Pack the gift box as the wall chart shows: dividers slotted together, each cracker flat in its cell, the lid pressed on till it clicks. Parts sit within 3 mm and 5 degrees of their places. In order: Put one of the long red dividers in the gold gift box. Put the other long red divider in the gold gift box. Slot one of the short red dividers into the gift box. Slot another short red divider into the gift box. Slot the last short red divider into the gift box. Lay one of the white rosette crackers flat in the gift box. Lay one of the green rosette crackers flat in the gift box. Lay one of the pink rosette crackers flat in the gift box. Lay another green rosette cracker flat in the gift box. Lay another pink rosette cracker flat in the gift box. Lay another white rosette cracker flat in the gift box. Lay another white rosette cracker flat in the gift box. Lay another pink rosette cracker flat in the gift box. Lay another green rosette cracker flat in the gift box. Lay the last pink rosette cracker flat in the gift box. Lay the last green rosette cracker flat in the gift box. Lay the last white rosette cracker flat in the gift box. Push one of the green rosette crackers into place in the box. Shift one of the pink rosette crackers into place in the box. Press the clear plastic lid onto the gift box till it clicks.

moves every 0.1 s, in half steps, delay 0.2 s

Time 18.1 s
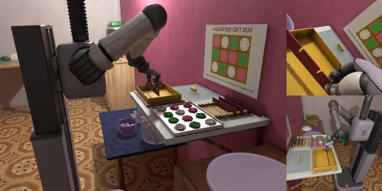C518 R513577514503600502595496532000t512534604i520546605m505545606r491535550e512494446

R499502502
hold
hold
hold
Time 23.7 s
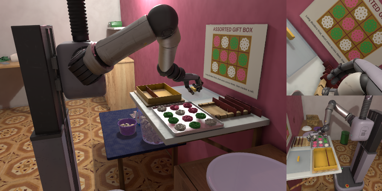C518 R564574483538591513587459528016t513525605i520554605m506553605r491534555e516499409

R546500469503502490500e506594425
Re501558453
hold
R498496504
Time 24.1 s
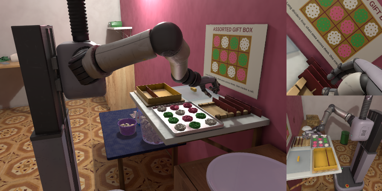C518 R577574475546587515583452526016t513525605i520554605m506553605r491534555e517513397

hold
hold
R500482500495488511500
R500464500488478521500
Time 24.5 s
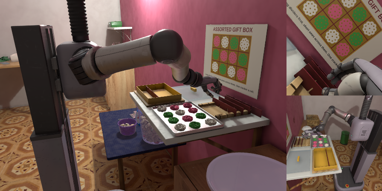C518 R577574474547587515583451526016t513525605i520554605m506553605r491534555e517513397

R501448498482470527500
R498444495480468531500
R495448488481468529500
R494454481483468530500
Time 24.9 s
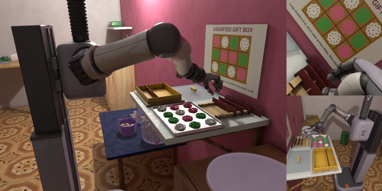C518 R578570474537592514584460536016t513525605i520554605m506553605r491534555e515507396

R495460475485470526500e466428523
R495466469486472524500e479464503
R494476468486474524500e495512473
R489488463484472528500e507540459
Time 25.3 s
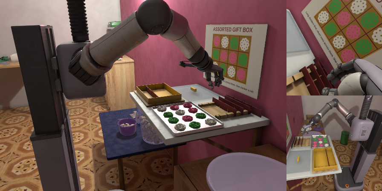C518 R576563471519598509581480555016t513525605i520554605m506553605r491534555e509492400

R487496467485472526500
R488498479
R493498492
hold
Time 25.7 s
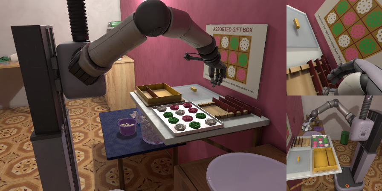C518 R575560464503600502573496568016t513525605i520554605m506553605r491534555e508496395

hold
hold
R497498501
R483496507499500502500
R458492517498500504500e489494490
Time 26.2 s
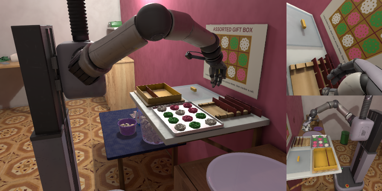C518 R574560463500600501570499571016t513525605i520554605m506553605r491534555e509497394

R424488527e481488484
R395482533498500504500e472486475
R374478534e466480470
R369478531500500500500e465482472
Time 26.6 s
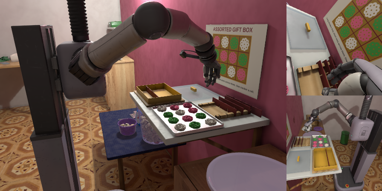C518 R567559466499600500570501571016t513525605i520554605m506553605r491534555e507496392

R380482526501500498500e469484473
R404486518502500496500e475490479
R439492510
R471496506
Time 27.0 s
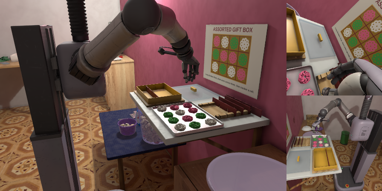C518 R544555471499600500571500571016t513525605i520554605m506553605r491534555e501492387

hold
hold
hold
hold
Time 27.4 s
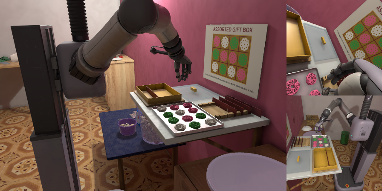C518 R541555471500600501571500571016t513525605i520554605m506553605r491534555e500492386

Re496492504
Re485468517
Re472442533
R496498503498500499500e461426548
Re456422557
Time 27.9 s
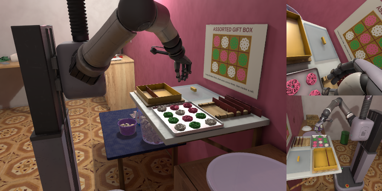C518 R541555471500600501570500571016t513525605i520554605m506553605r491534555e499491387

Re456428563
R500498500e457436564
Re460446563
R504500500e467456557
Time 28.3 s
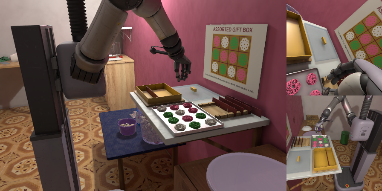C518 R540555472500600500570500571016t513525605i520554605m506553605r491534555e492478395

R521504495503504495500
R541510489508508488500
R564520483511512483500
R579526479513516478500
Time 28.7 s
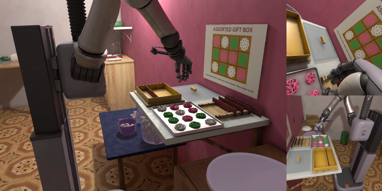C518 R543556471502600502572497570016t513525605i520554605m506553605r491534555e486470407

R596530474515518474500
R608532471518520469500
R616532468519522467500
R621534468518522464500
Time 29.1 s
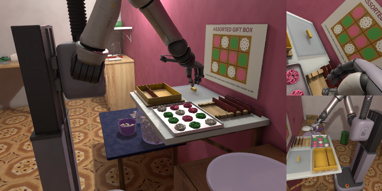C518 R556560467514599508576484563016t513525605i520554605m506553605r491534555e487468420

R621536466518524464500
R619538467518524464500
R619538467519524467500
R619538467519522467500
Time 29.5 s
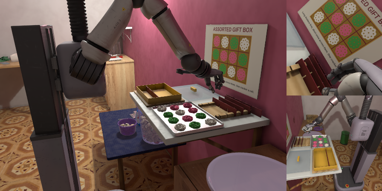C518 R580566461536592516578460548016t513525605i520554605m506553605r491534555e500478439

R616540468519522467500
R609542469518522469500
R596540474517520470500
R580538477514518476500
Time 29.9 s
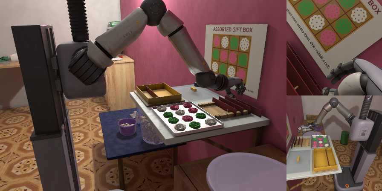C518 R598572457553583520575444536016t513525605i520554605m506553605r491534555e510489440

R561532481512514481500
R546526485509512487500
R525516490
R511506496503504495500
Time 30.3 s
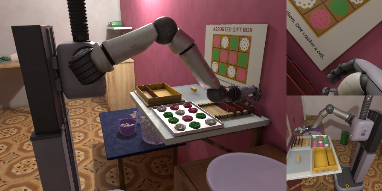C518 R613578453566572520569431523016t513525605i520554605m506553605r491534555e520507439

hold
R497498501
hold
hold
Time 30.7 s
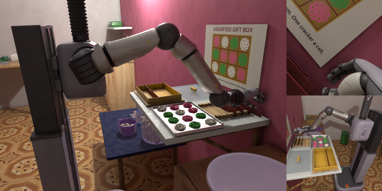C518 R614579452568571520567429521016t513525605i520554605m506553605r491534555e521509438

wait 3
R496496503
hold
hold
R497498501
hold
hold
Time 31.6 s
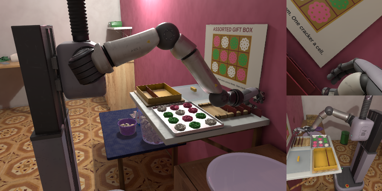C518 R614579452568571520568429521016t513525605i520554605m506553605r491534555e521509438

R499504502
R501512503
R501520503500502500500
R504522502
R504522502
R503520504
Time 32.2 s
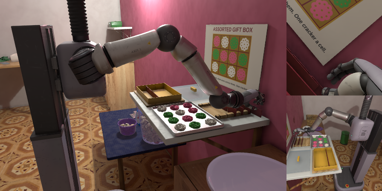C518 R615582452568571520568429520016t513525605i520554605m506553605r491534555e522511438

R503518504
R501516503
R501514503
R499516502t500502500i500499500
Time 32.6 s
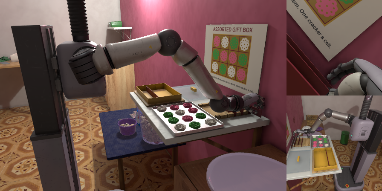C518 R615585453568571520568429520016t513525605i520554605m506553605r491534555e523515438

R499512502t500504499i500498500m500499500
R497508501t500508498i500496499m500497499r500500499
Rt500503499i500499499m500499500r501500500
R497500501t500498501i500499500m500499501r500500501
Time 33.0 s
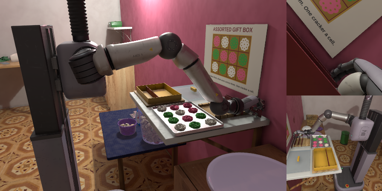C518 R616588453568571520568429520010t513529604i520552605m506552605r491534555e523517438

Ri500501501m500501501r500500501
Rt500502501i500497501m500496501
Rt500505500i500495500m500495500
Rt500506500i500494500m500494500
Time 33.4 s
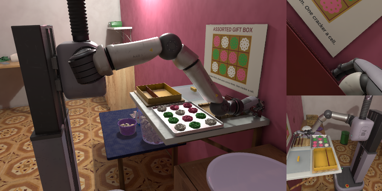C518 R616588453568571520568429520011t513528605i520551605m506552605r492534556e523517438

Rt500505500i500494500m500494500
Rt500505500i500494500m500494500
Rt500504498i499498498m499498498r500500499
Rt501509496i499497498m499497497r500500498
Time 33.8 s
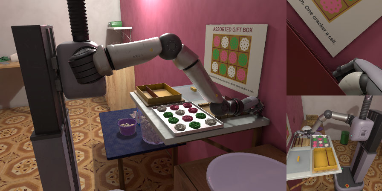C518 R616588453568571520568429520000t513533605i520545606m506545606r492534556e523517438

Rt501513494i499497497m499496496r500500497
Rt501512495i499496498
Rt501511496i499495498m500495498r500500498
Rt501510497r500500498
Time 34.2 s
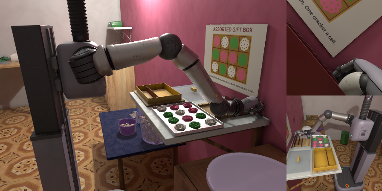C518 R616588453568571520568429520000t513535604i520545605m505546605r492534553e523517438

Rr500500498
hold
Rr500500498
R499496502
R497492501
R497486501r500501498
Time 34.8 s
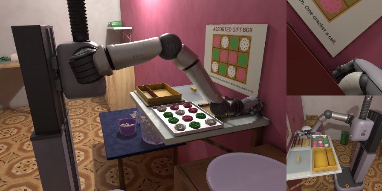C518 R616588453568571520568429520000t513535604i520545605m506546605r492534550e523517438

R496480500
R497474501
R496464500
R496456500m499494497r500501499
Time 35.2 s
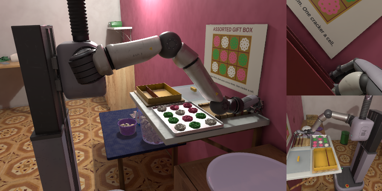C518 R615586453568571520568429520000t512534604i520545605m506546605r492535548e523515438

R495452502
R495454502
R496466500
hold
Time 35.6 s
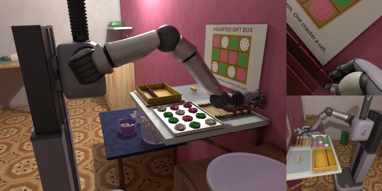C518 R615579453568571520568429520000t512534604i520545605m505546605r492536547e522511438

R497494501
hold
hold
R487482500499500506500
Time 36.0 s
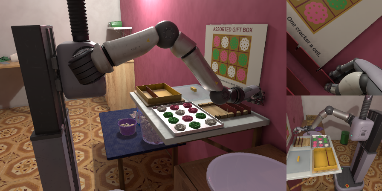C518 R615577452568571520568429520000t512534604i520545605m505545605r492536547e520507438

R476466499498500513500
R456454498496502522500
R440454499491502531500
R427464499488502539500
R420476499488502543500
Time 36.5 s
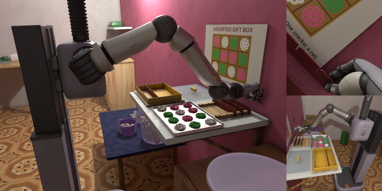C518 R612573452564575519572434521000t512534604i520545605m505545605r492536547e518501438

R417488497488502543500
R417492497488504543500
R418496495488504543500
R419500496488502543500
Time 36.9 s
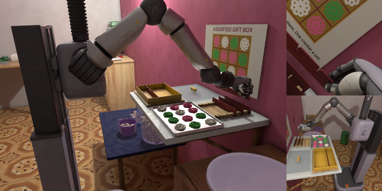C518 R597569451542590512587456524000t512534604i520545605m505545605r492536547e507484438

R430518497489502541500
R446536500490502538500
R467546499491502531500t502511496r500501500
R483544503493502523500
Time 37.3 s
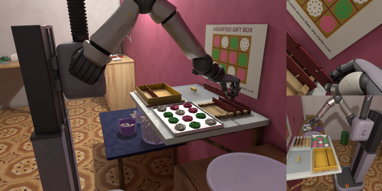C518 R583570450520598505595480524000t512534604i520545605m505545605r492536547e503479434

R493530501
hold
hold
R499498502
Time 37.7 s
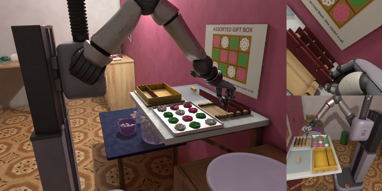C518 R580577450507600501597493524000t513534604i520545605m505545605r492537547e505481433

hold
hold
hold
R499506502502498501500
R500516500504494502500
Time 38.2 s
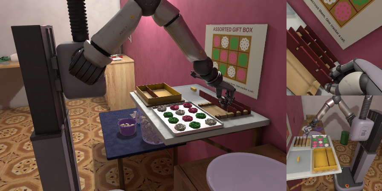C518 R580578450507600501597493524000t513534604i520545605m505545605r492537547e505481433

R500522500505492503500
R498524499505494503500
R497522501504496502500
R498518504t501508497i499496499m500496499
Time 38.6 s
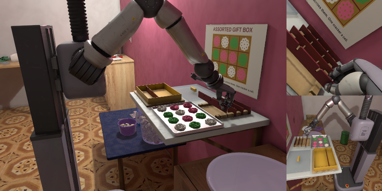C518 R580580450506600503596494526000t513534604i520545605m505545605r492537547e507483430

R498512504t500503499i500499499m500499499
Rt500499500i500501500m500501500
Rt500498500i500502500m500502500
Rt500497500i500503500m500503500
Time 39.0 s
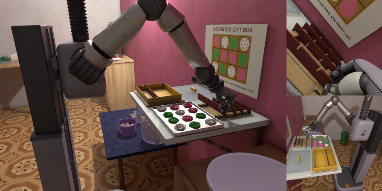C518 R580583450505600504596494528000t513534604i520546605m505546605r492537547e509485428

hold
Rt500498500i500501500r500500501
Rr500499504
Rt500499500r500497505
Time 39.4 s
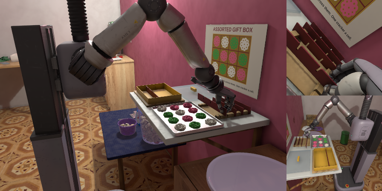C518 R580584450505600504596494527005t512531604i521549605m505549605r492537547e509485428

Ri499501500r500498506
hold
Rr500500503
hold
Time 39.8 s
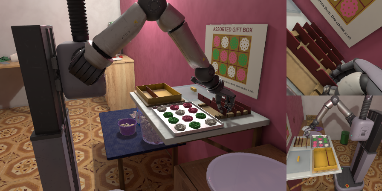C518 R580584450505600504596494527006t512530604i520549605m505549605r492534553e509485428

hold
R495498511499500502500r500500501
R491496522
R488494539496500503500
R484494550496500504500
R483492556495500506500
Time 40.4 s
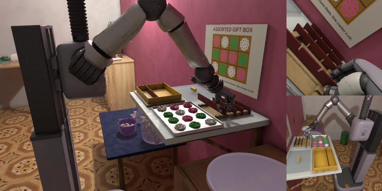C518 R580584452504600504596495527006t512530604i520549605m505549605r492534555e509485431

R483492556
R485494548497500505500
R489496537
R493496523
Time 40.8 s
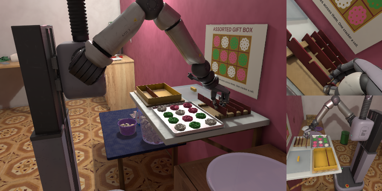C518 R577583461501600501596498528006t512530604i520549605m505549605r492534556e507484439

hold
R498498504
Rt500504500i500496500m500496500
Rt500505500m500495500
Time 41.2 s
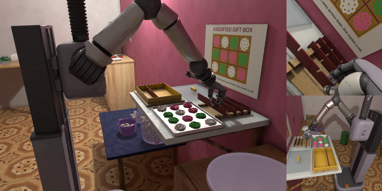C518 R576582465500600501596500527006t512530604i520549605m505549605r492534556e506484441

Rt500505500i500495500
Ri500495500
Rt501504498i500499499
Rt501507497i499498498m500497498r500500497
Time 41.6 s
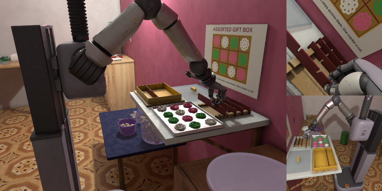C518 R576582465500600501596500527000t512533605i520546605m505546606r492534556e506484441

hold
Rt500507498i499497499m500496498
Rr500500498
hold
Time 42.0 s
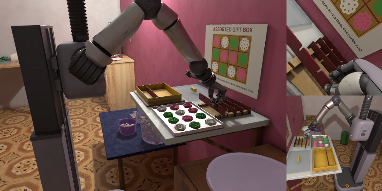C518 R576582465500600501596500527000t513534604i520546605m506545605r492534553e506484441

Ri500496499r500500498
hold
hold
R497494501r500501499
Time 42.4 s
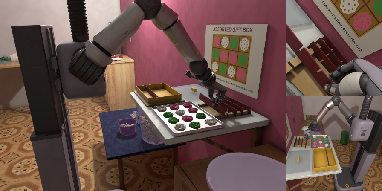C518 R576582465500600501596500527000t513534604i520546605m506545605r492534551e506484441

R497488501
R497480501
R499474502
R499466502
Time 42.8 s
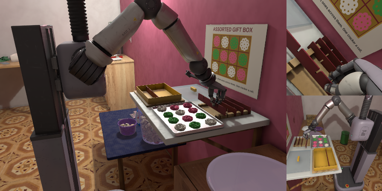C518 R576582465500600501596500527000t513534605i520545605m506545605r492535550e506483441

R499458502
R497452501
R498452499
R497466501
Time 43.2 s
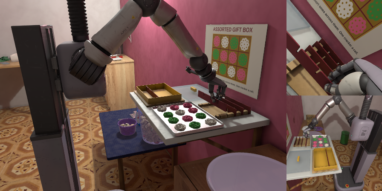C518 R576577465500600501596500528000t513534605i520545605m506545605r492535550e504481439

hold
R499494502
hold
hold
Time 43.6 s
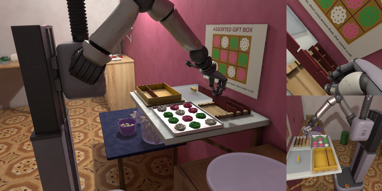C518 R576571465500600501596500528000t513534605i520545605m506545605r492535550e501478436

hold
hold
Re504502488
Rt501507498e506502479
Re510504471
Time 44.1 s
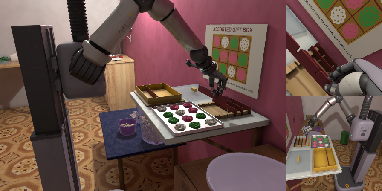C518 R576571465500600501596500528000t513534605i520545605m506545605r492535550e502478436

Re511504470
Re511506463
Re513510455
Re517516444
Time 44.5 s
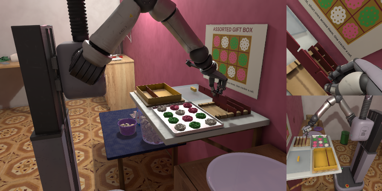C518 R576571465500600501596500527000t513534605i520545605m506545605r492535550e503478432

Re521524430
R499498502498498499500e526534419
Re528546411
R492498507e525544427
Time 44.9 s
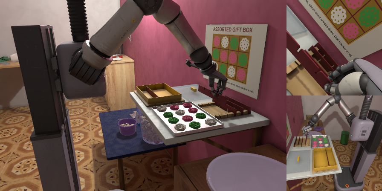C518 R576571465500600501596500527000t513534605i520545605m506545605r492535550e505481424

R479498521501500498500e511524463
R460498540e501498503
R442500563e494482530
R428498578501498498500
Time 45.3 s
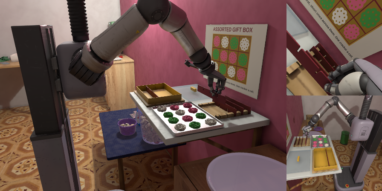C518 R573571467500600501596500528000t513534605i520545605m506545605r492535550e509487412

R416500590503498499500
R407500597504498497500
R404502600
R403502602502498496500e487486572
